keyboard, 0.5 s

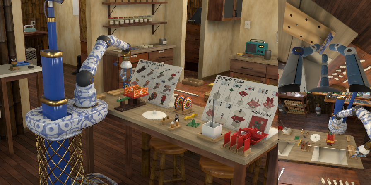R -98 651 2585, -1 100 -1, 71 2 70, 29, tips 0 -23 146, 19 12 146, -20 11 146. Base. Camera 751, 0 28 96, 100 -1 0

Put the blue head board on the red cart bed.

> d4 f5 w5 x1
